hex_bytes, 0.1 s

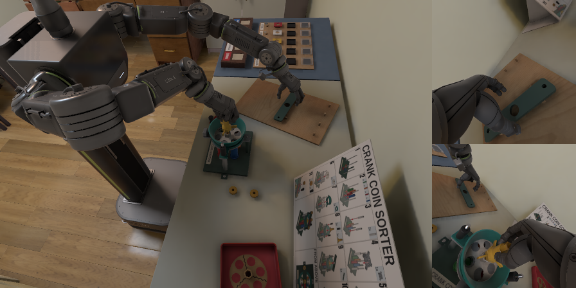R -25 556 507, 1 100 -4, 99 -1 -14, 14, tips 13 26 104, 19 52 105, 5 54 105, -9 35 47, -18 35 43. L 225 684 704, 2 100 -1, -83 2 55, 66, tips 12 0 104, 20 -78 105, 5 -78 105, -9 -34 55, -18 -33 50. Base. Camera 1556, -8 80 59, 99 10 0

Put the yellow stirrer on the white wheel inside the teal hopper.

8037FF844800800800FFF8008008008008008008008008008008008008008008008008008008008008002F6800800800800800800800800800800800800800800800800800800
